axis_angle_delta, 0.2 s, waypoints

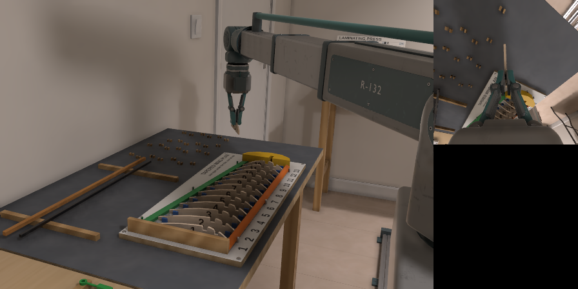R 589 -658 100, 0 0 -100, -84 -54 0, 3. Camera 171 502 397, 36 -89 -29, -92 -39 2

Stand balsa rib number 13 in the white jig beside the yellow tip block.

position: -3.8 3.8 0.0; rotation: 0.00 -0.01 1.00 21.2; gripper: 0.0
